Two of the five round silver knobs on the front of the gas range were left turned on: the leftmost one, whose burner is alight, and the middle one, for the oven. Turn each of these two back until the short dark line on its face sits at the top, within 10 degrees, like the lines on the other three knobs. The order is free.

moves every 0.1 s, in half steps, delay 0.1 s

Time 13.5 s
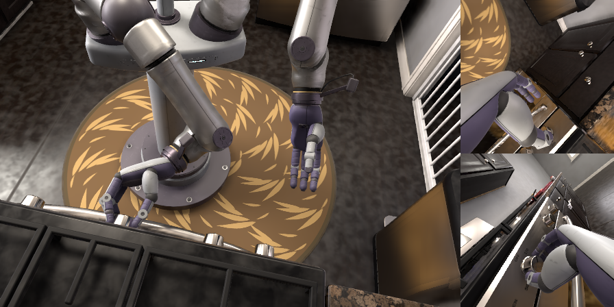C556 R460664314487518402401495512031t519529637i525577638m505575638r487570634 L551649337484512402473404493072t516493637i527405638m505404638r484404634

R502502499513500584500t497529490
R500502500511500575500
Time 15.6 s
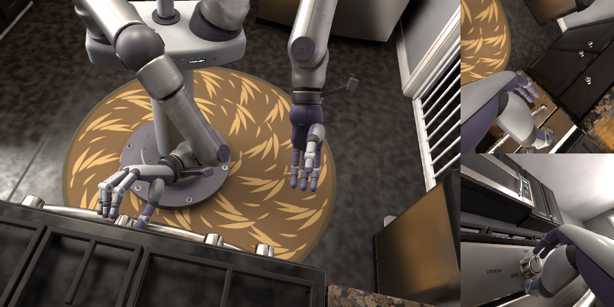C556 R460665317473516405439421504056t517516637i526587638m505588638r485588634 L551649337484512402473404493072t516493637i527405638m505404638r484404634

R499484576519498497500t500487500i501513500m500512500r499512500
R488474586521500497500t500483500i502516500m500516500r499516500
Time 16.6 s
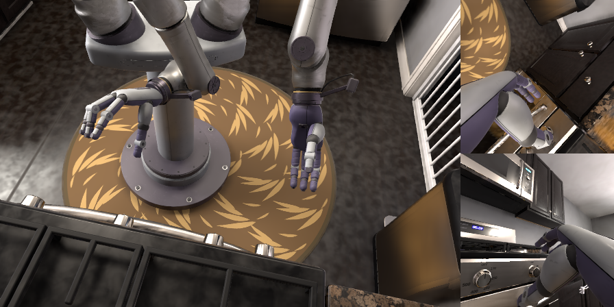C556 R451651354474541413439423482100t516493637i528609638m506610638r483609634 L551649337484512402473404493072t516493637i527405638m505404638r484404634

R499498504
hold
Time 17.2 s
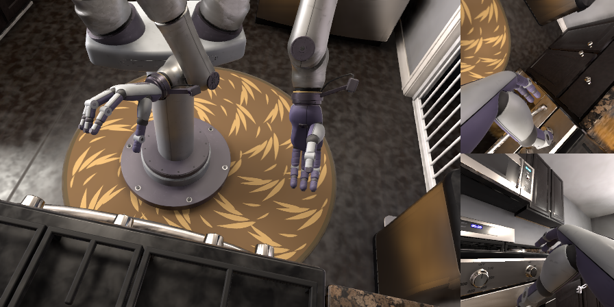C556 R450651355473542413438423482100t516493637i528609638m506610638r483609634 L551649337484512402473404493072t516493637i527405638m506404638r484404634

hold
hold
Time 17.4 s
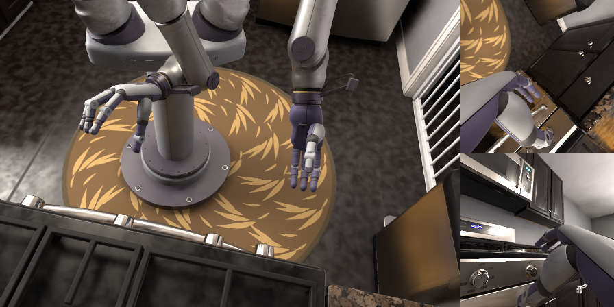C556 R450651355473542413438423482100t516493637i528609638m505610638r483609634 L551649337484512402473404493072t516493637i527405638m505404638r484404634

hold
hold
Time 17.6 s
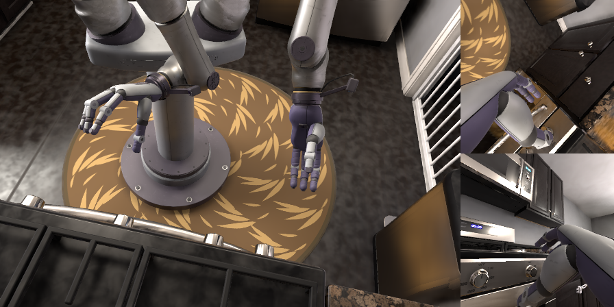C556 R450651355473542413438423482100t516493637i528609638m505610638r483609634 L551649337484512402473404493072t516493637i527405638m505404638r484404634

done
